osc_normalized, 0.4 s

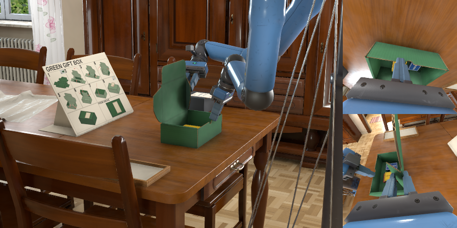R 569 -121 175, -15 80 -58, 98 19 0, 21. L 413 -67 86, 35 5 -93, -14 99 0, 0. Base. Camera -588 1659 636, 55 -79 -26, -82 -57 0

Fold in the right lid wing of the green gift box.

[0.015, 0.028, 0.001, 0.000, 0.000, 0.000, 1.00, 0.000, 0.000, 0.000, 0.000, 0.000, 0.000, 0.99, 0.000, 0.000, 0.000]
